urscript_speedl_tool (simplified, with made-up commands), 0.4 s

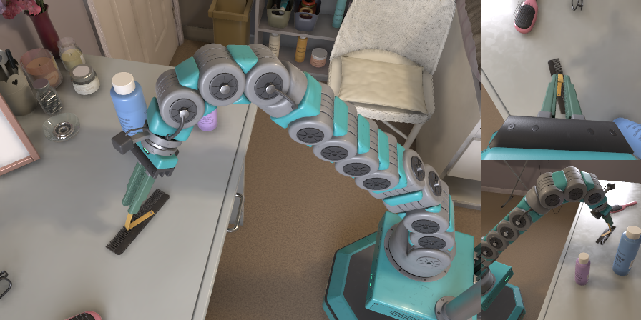R -201 655 379, -45 82 -36, -62 1 78, 12. Camera 1529, 0 81 59, 100 0 0

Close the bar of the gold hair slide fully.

speedl(in_tool([-0.084, -0.001, 0.019, -0.01, 0.00, 0.00]), a=5)
rq_move(224)
